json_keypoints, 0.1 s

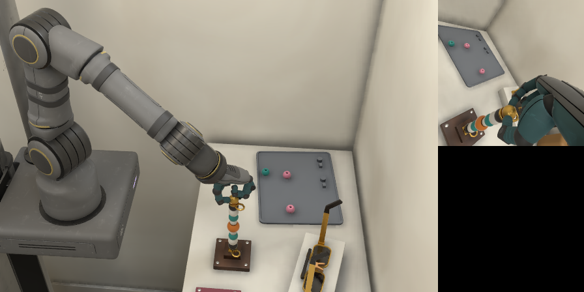R 428 -65 997, -1 -1 -100, 94 35 -1, 7, tips 12 25 91, 16 53 91, 5 38 53. Base. Camera 455 -868 1824, -6 76 -65, 100 7 0
{"arm": {"points": [429.5, -64.7, 1116.8, 415.1, -70.2, 997.0, 440.7, -60.7, 996.6], "thumb": [12.2, 25.4, 90.5], "index": [16.1, 52.6, 91.3], "middle": [5.3, 37.9, 52.6]}, "base": [0.0, 0.0, 0.000]}

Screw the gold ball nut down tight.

{"arm": {"points": [428.0, -65.6, 1116.8, 418.4, -67.9, 996.8, 438.1, -64.3, 996.9], "thumb": [17.0, 44.0, 79.5], "index": [18.4, 34.5, 80.2], "middle": [5.3, 37.9, 52.5]}}
